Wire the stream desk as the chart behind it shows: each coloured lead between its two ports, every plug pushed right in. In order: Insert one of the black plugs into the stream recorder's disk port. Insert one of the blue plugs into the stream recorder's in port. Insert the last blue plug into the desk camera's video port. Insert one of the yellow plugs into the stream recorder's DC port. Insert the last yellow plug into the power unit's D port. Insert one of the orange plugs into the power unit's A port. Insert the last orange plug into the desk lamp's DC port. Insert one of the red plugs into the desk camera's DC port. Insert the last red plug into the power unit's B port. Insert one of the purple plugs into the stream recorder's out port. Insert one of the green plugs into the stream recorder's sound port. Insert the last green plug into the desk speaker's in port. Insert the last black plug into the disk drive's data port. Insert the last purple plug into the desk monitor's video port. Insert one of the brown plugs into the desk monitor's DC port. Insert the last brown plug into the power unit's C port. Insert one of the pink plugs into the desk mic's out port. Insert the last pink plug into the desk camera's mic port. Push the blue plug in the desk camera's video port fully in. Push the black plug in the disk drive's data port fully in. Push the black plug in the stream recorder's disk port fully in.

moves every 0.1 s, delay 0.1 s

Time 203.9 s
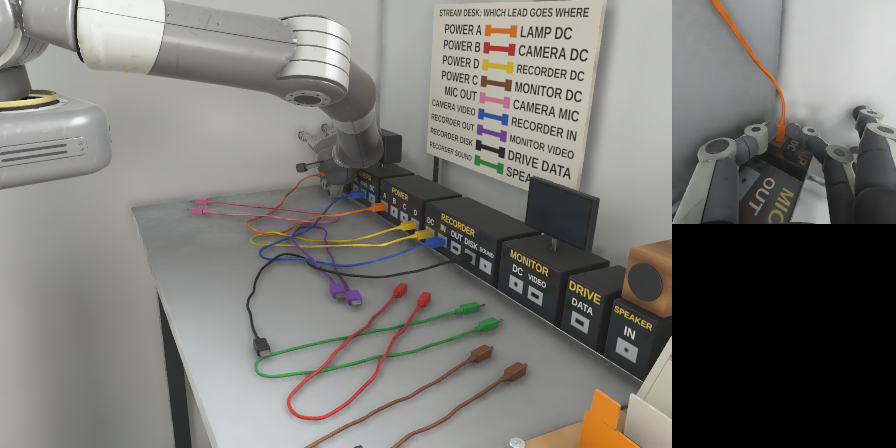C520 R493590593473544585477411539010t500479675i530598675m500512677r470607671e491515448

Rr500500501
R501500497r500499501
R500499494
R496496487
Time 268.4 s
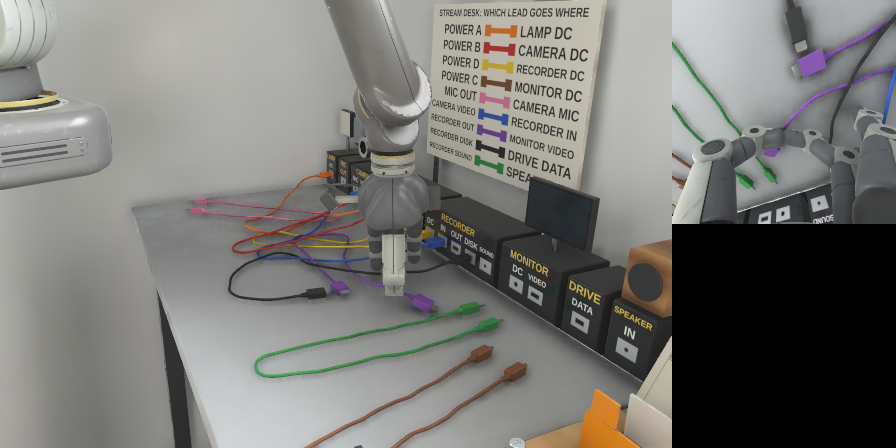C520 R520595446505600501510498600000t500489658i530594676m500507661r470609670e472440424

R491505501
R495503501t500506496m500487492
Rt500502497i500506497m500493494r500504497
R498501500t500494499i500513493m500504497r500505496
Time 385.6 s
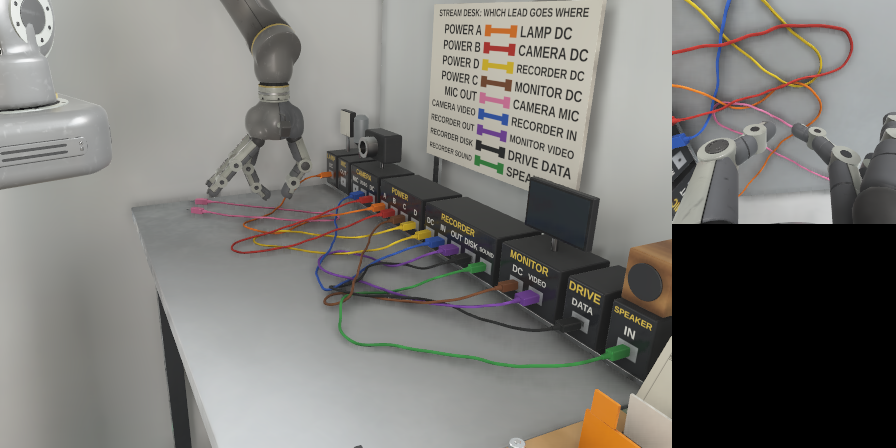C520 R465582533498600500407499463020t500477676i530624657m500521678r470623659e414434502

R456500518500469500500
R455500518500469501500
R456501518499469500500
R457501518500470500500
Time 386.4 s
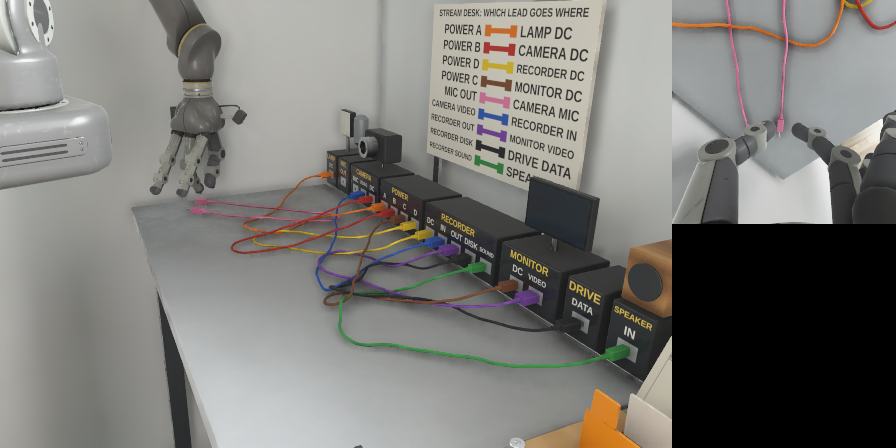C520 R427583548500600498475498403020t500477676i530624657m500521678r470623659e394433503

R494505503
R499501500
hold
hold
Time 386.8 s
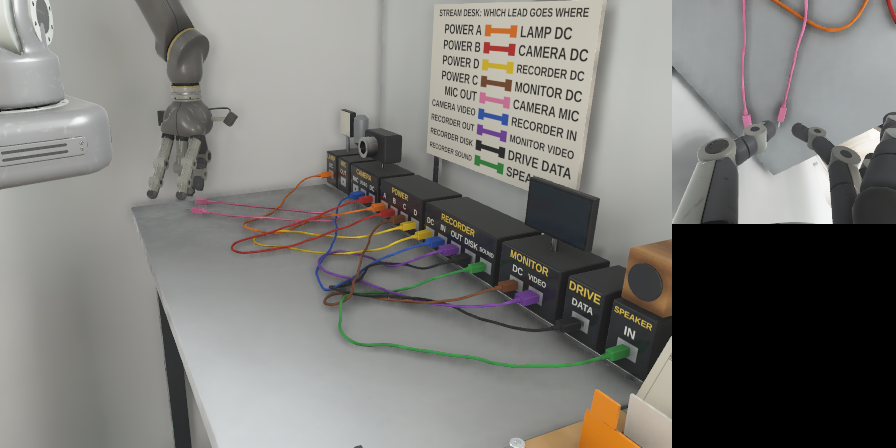C520 R424584550500600498481498402020t500477676i530624657m500521678r470623659e393434504

R502505500
R504511499
R506516499
R506519499
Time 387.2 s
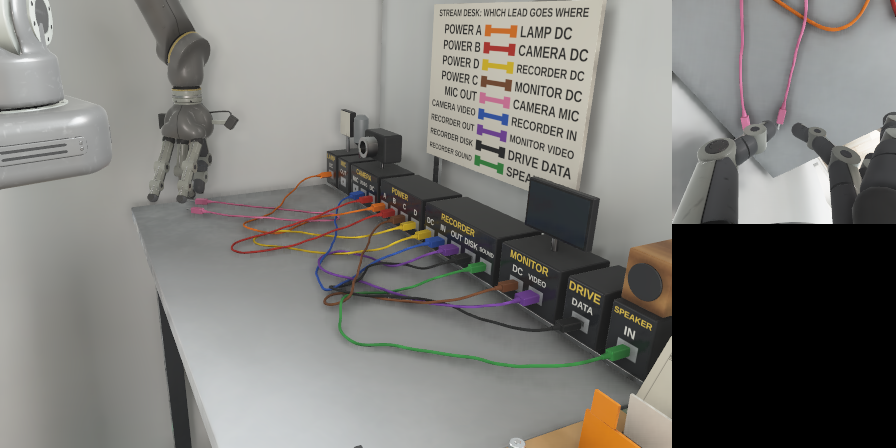C520 R425588549500600498481498402020t500477676i530624657m500521678r470623659e395437507

R504518499
R501515499
R500511499
R500507499
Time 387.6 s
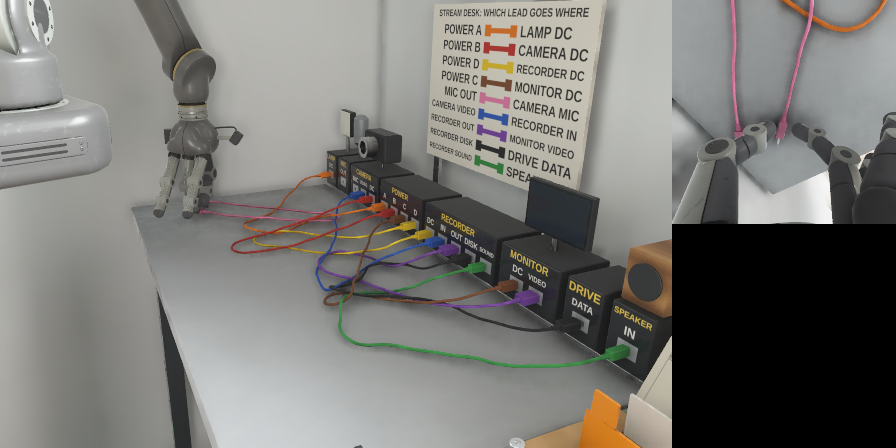C520 R426595549500600498481498402020t500477676i530624657m500521678r470623659e397441510

hold
Rt500503501m500495500r500502498
Rt500504501
Rm500495500
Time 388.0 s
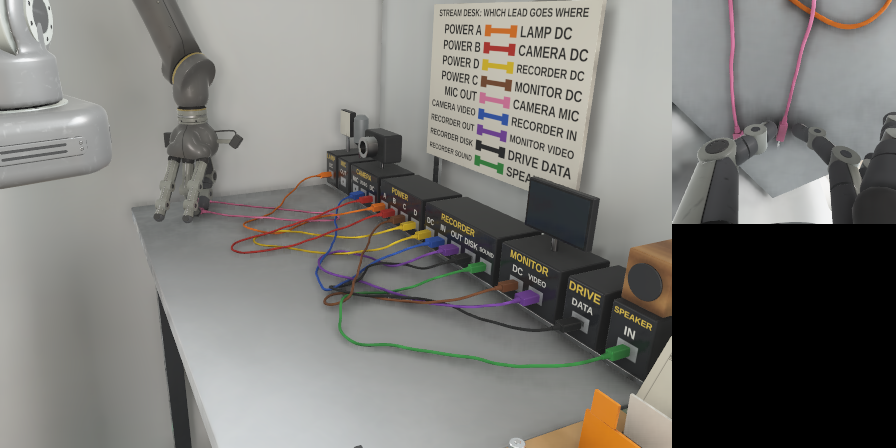C520 R426596549500600499481499402017t500479676i530624657m500519678r470623659e397441510

Rt500505500m500494500
R500504497499500501500t500505500m500495500
Rt500506500m500494500
Rt500503499m500495498r500502498
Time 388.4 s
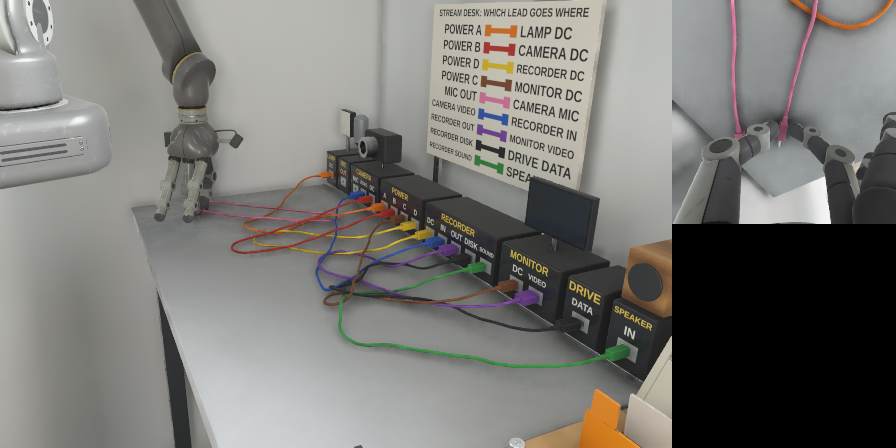C520 R427595550500600500481499402010t500482676i530624657m500514679r470622659e398441510

Rt500508496i500495505m500488494r500499501
Rt500513494i500493506m500481490r500495504
Rt500514494i500493506m500481490r500492506
Ri500492506m500481492r500491507
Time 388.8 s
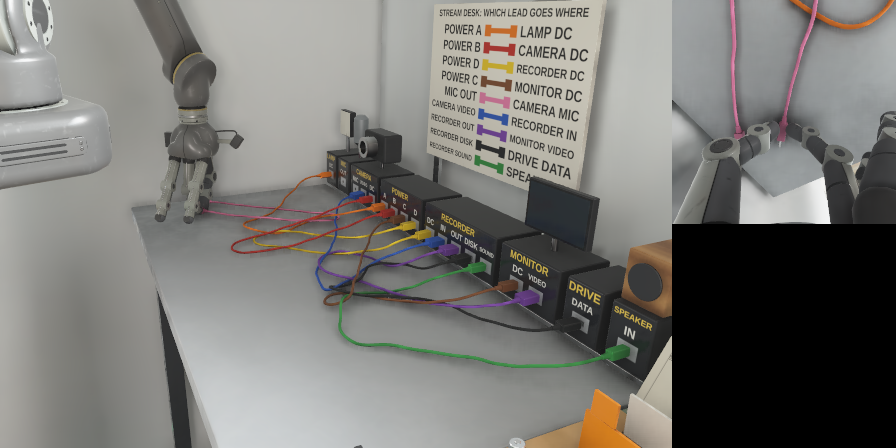C520 R427596550500600500481499402006t500483675i530620661m500512677r470619662e398441510

Ri500492506m500482492r500492506
R500503498i500492506r500492505
Ri500492505r500494504
Ri500492505r500495503
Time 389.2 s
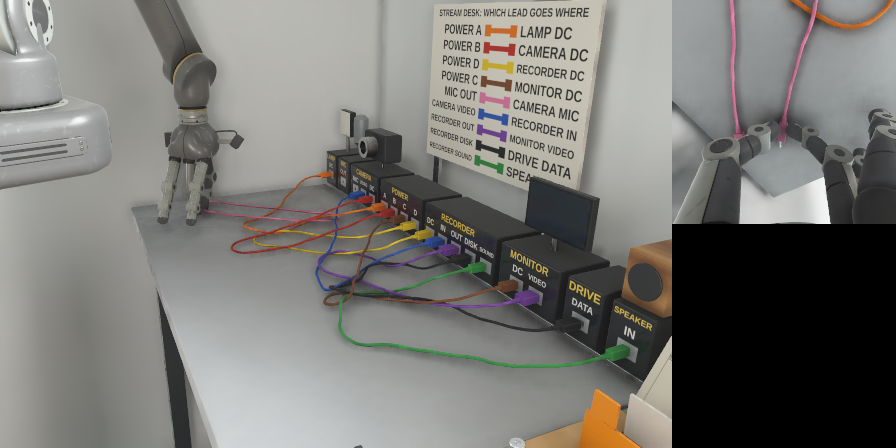C520 R427596550500600499481499402006t500483675i530612667m500512677r470610669e398441510

Rr500494503
Ri500493504r500495503
Rr500495502
R500501498i500495502r500495502
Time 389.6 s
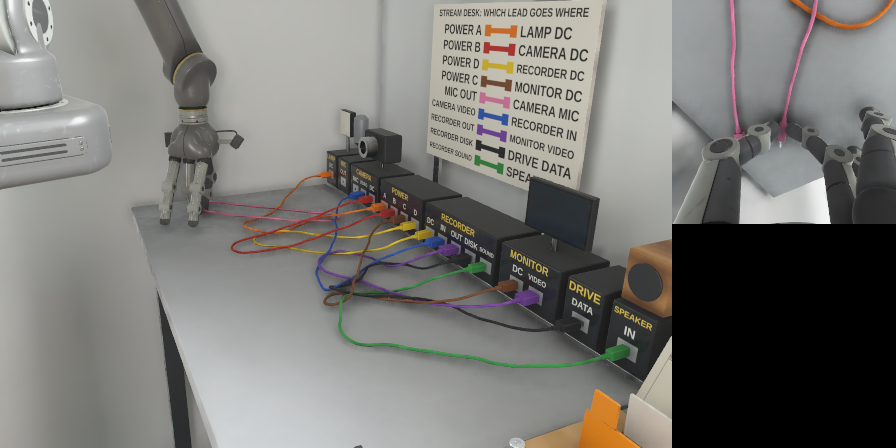C520 R427596550500600499481499402006t500483675i530604672m500512677r470603673e398441510

R500499498
R499494498i500497501r500495502
R499488499i500495502r500496502
R501481500500501500500
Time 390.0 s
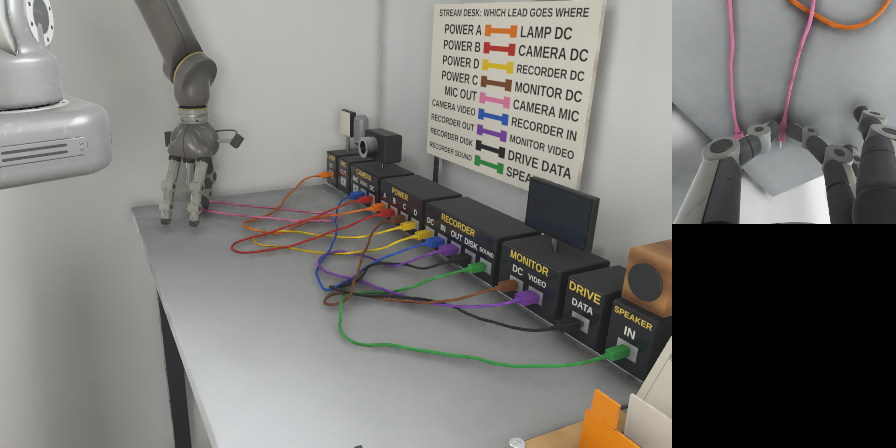C520 R427595549499600499481498402006t500483675i530599674m500512677r470598675e397440510

R504478501500504500500
R512477505499513501500
R520479509499524501500
R528484512499531502500
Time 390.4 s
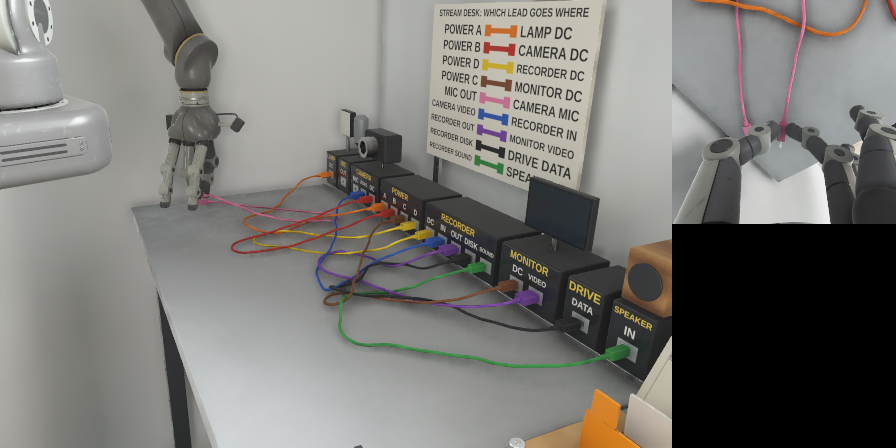C520 R430584550498600498466498406006t500483675i530594676m500512677r470595676e395435505

R531488512500535502500
R532490512500536502500
R530490511500535502500
R529489508501536502500
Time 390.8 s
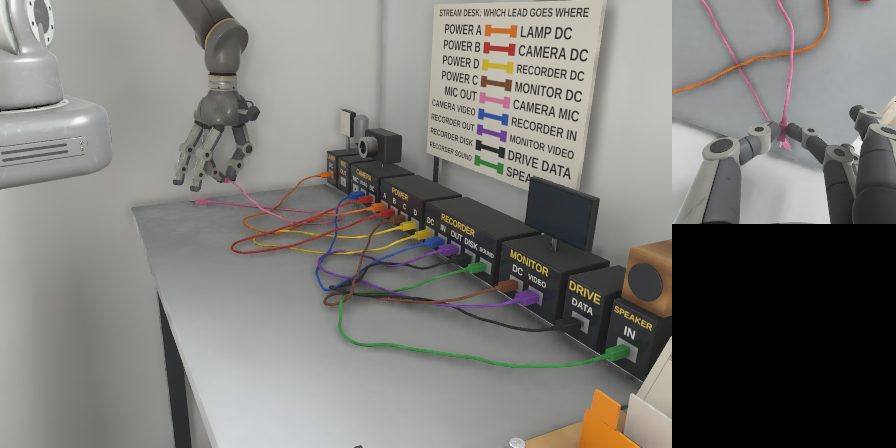C520 R442579555495600500427496432006t500483675i530594676m500512677r470594676e398437507

R526486503501535502500
R515483488501530502500e506488489
R506482477501526502500
R514491485501528504500
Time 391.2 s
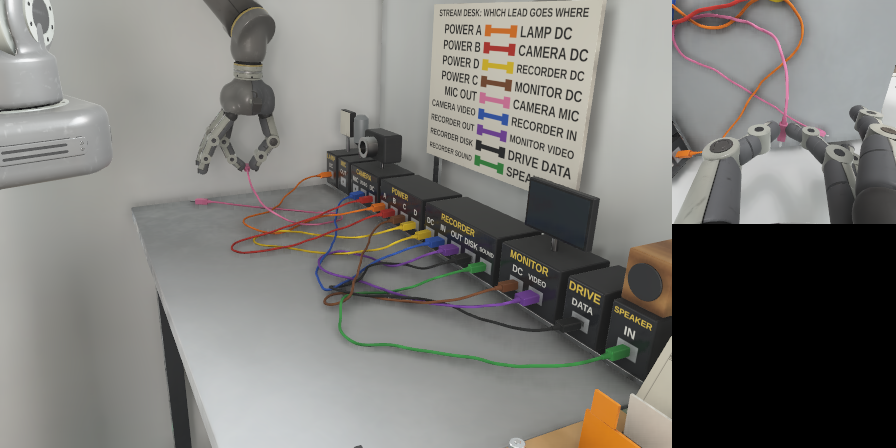C520 R452572554492600504402493482006t500483675i530594676m500512677r470594676e402434504

R526504502502532506500
R535513514502535506500
R538515519503535506500
R537514520505535506500
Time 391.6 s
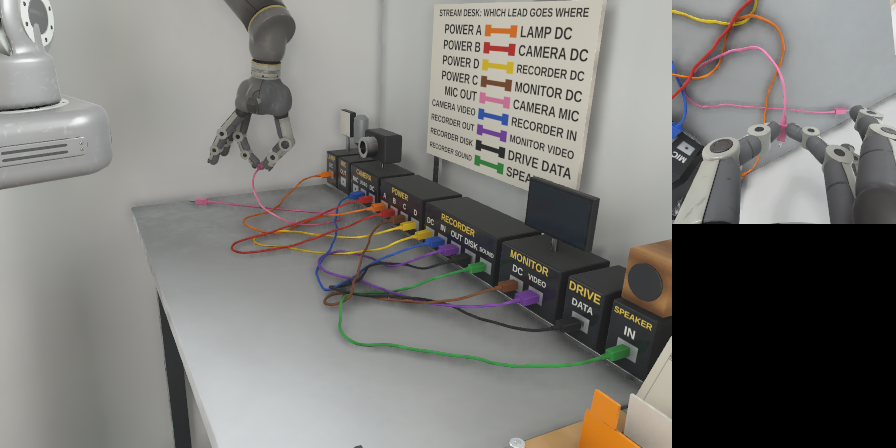C520 R464574556488599512407485533006t500483675i530594676m500512677r470594676e412441508

R537514520506535505500
R537515521506534504500
R536515523506532503500
R531515524505524501500
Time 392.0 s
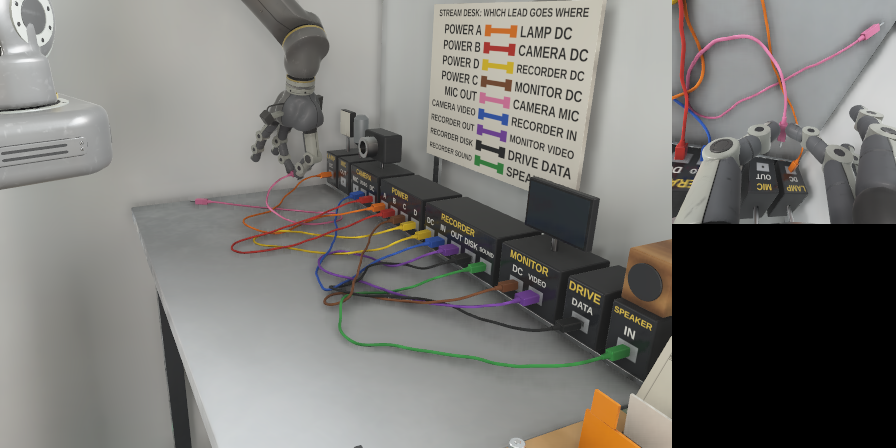C520 R481580565491596526438475574006t500483675i530594676m500512677r470594676e422450512

R525516524504514500500
R518516520
R514514514501501499500
R509509509
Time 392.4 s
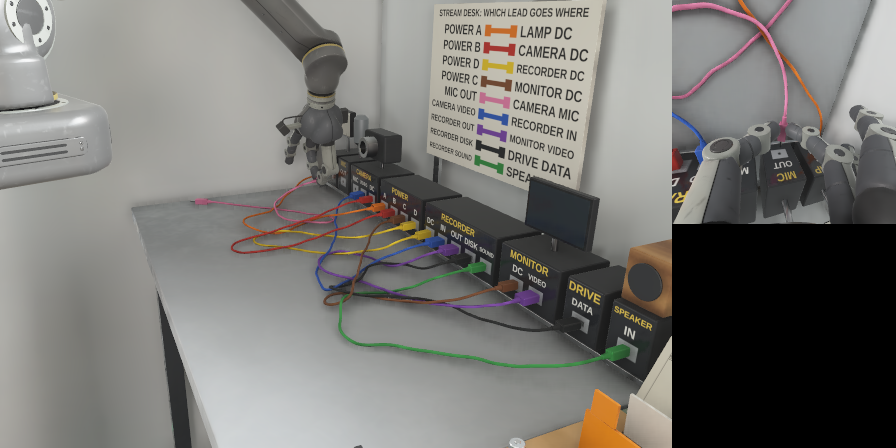C520 R491587575495595530453471584006t500483675i530594676m500512677r470594676e428461516

R505505505
hold
hold
hold
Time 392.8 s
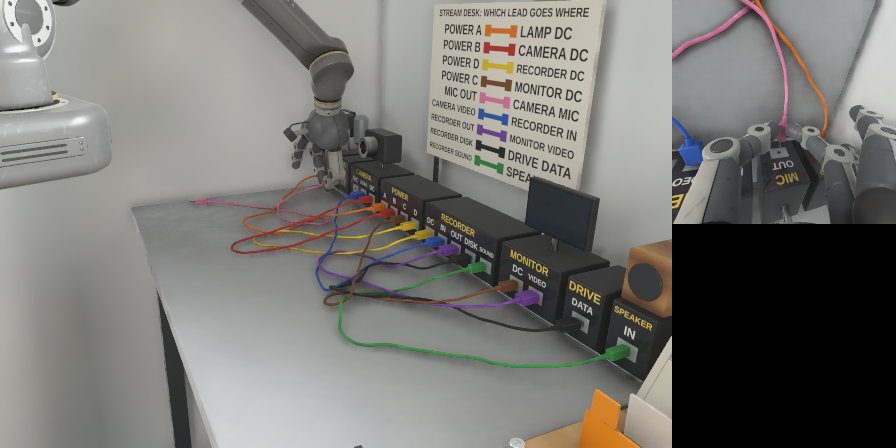C520 R494589577496595531453471584006t500483675i530594676m500512677r470594676e429463517

R502500500500501500500
R505500501500502501500
R507500502
R507500503500501500500
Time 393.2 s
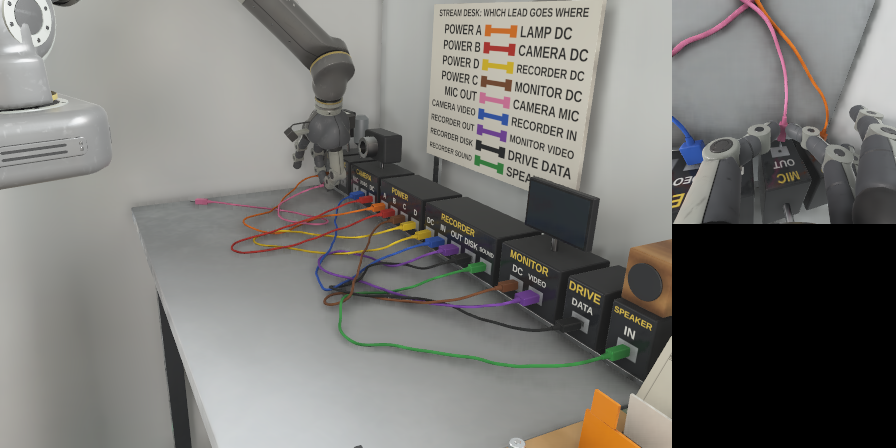C520 R495589577496595531455471584006t500483675i530594676m500512677r470594676e430463517

R506500503
R505499503
R505500501
R506500501
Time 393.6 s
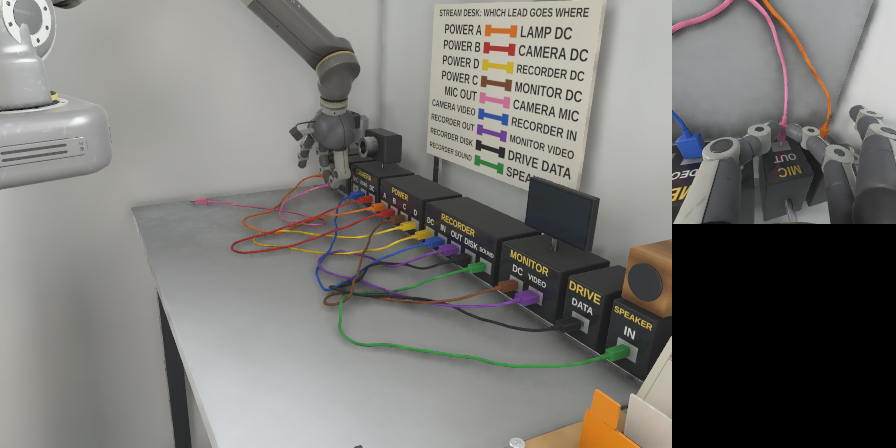C520 R497589578496595531455471584006t500483675i530594676m500512677r470594677e431465517

hold
hold
R502500501t500515494i500501500m500479490
R500500500t500513495m500482492
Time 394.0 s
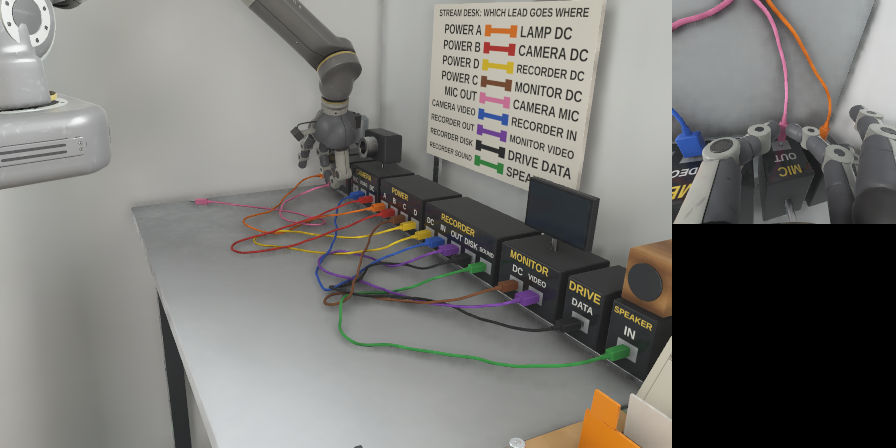C520 R497589578496595531454471584006t500483675i530594676m500512677r470594677e432465517

Rt500504499i500499500m500494498
Rt500499500i500499500m500501500
Rt500498500m500502500
Rt500497500m500503500
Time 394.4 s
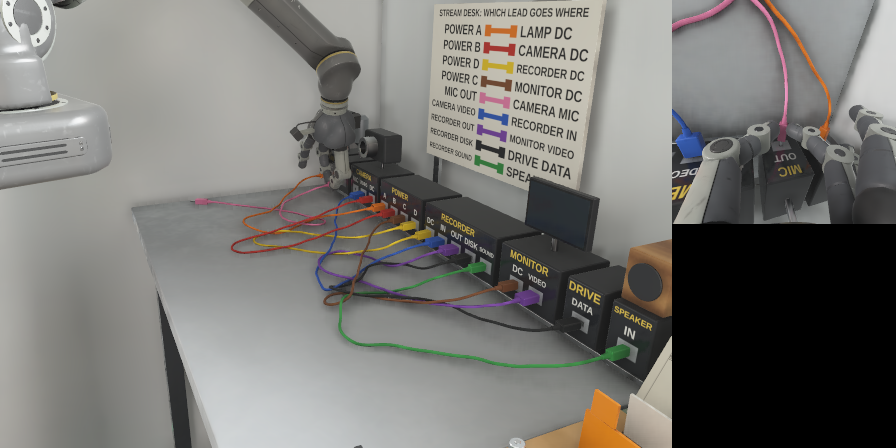C520 R497589578496595531455471584009t500481676i530594676m500514678r470594677e431465517

hold
hold
hold
R500500500501501500500t500501500
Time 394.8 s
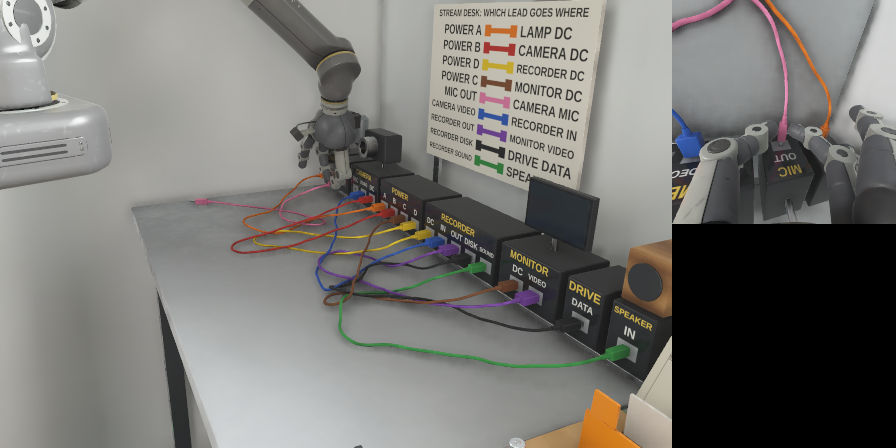C520 R497589578496595531455471584013t500480676i530594676m500516678r470594677e431465517

R497501499502502497500
R493503497504504493500
R490503497505504491500
R490503497504503492500
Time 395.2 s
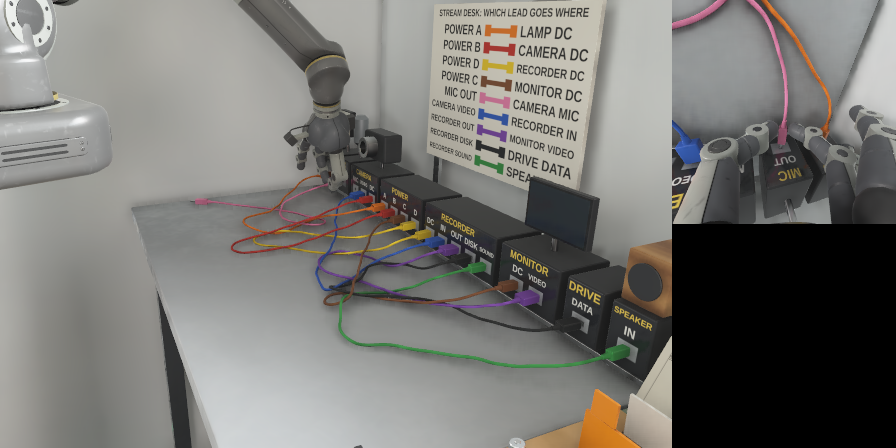C520 R495590577506593536455470584012t500480676i530594676m500516678r470594677e426460517

R494502498502501495500
Ri500502499r500502499
Ri500514493m500502500r500516492
Rt500504500i500530481m500496500r500530480
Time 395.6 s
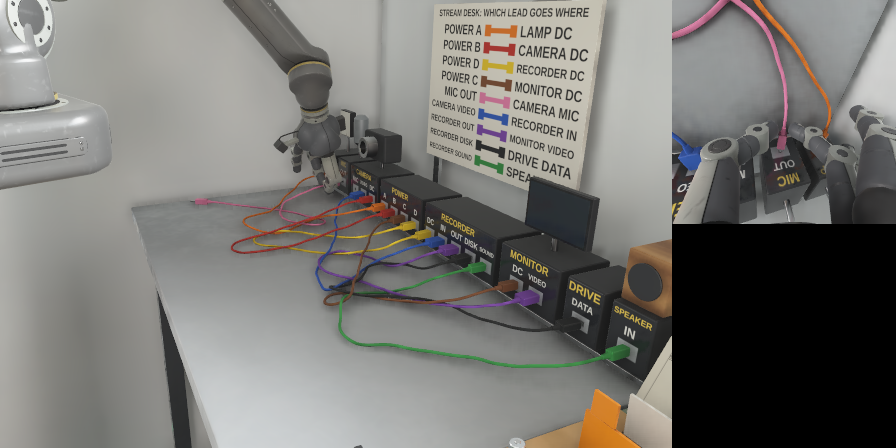C520 R493591577510592538455470584012t500481676i530597675m500516678r470598675e424459516

Rt500505500
Ri500518487
Rt500505500m500495500
Rt500501500m500499500
